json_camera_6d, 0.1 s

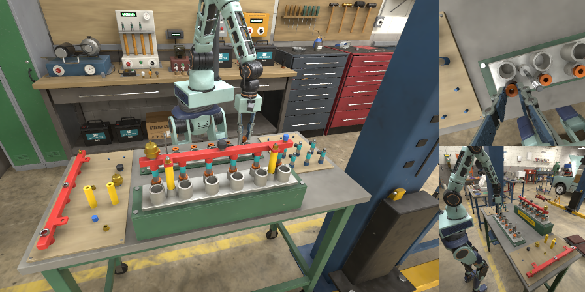R 112 -48 996, -3 84 54, -96 12 -24, 25. Base. Camera 567, 3 -84 -54
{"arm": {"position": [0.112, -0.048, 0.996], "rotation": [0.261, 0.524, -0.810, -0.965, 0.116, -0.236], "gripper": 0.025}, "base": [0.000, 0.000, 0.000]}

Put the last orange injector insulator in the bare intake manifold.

{"arm": {"position": [0.111, -0.044, 0.998], "rotation": [0.261, 0.524, -0.811, -0.965, 0.116, -0.236], "gripper": 0.019}, "base": [0.000, 0.000, 0.000]}
